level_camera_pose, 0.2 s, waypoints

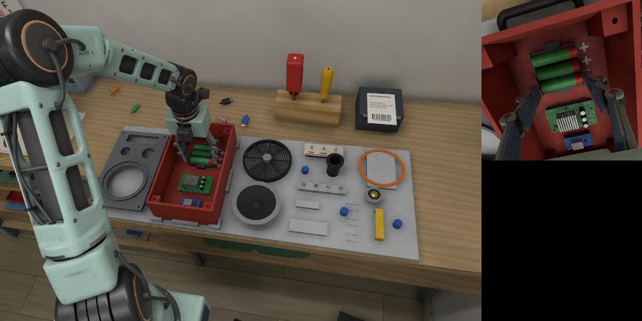R -186 803 578, 0 100 0, 98 0 -17, 73. Base. Camera 862, -7 82 57, 100 9 0
R453701394500600500598500483073 B500500500

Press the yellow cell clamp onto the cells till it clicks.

R454697394
